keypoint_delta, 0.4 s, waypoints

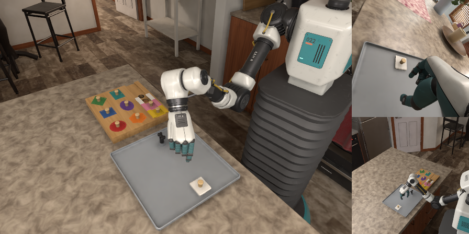R 26 587 533, 1 100 0, 16 0 -99, 28, tips 15 17 124, 15 76 126, 6 44 74, -10 40 66, -22 39 60. Base. Camera 662, -1 64 77, 100 1 0

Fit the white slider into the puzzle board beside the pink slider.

R540513421497500504502500496t500500500i500500500m500500499r500500500l500500500 B500500500
